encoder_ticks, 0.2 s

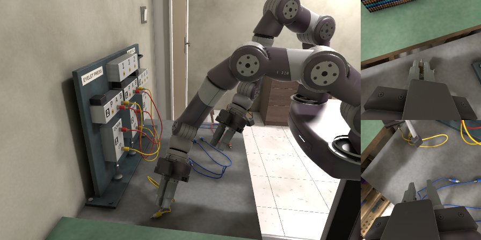R joints -24 14 41 115 -28 -28 9, 406 17 148, 43 43 -79, 70 -71 -1, 28. L joints -9 53 22 74 115 -45 -57, 556 253 81, 19 62 -76, 89 -44 -13, 12. Torso joints 683. Base. Camera 430 777 592, 13 -90 -42, -99 -14 0
1777,2205,2509,3356,1726,1729,2147,28,1943,2653,2300,2892,3361,1533,1402,12,683,0,0,2048

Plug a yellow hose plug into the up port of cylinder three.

1776,2205,2509,3356,1727,1729,2146,28,1894,2538,2445,3010,3032,1513,1607,0,683,0,0,2048
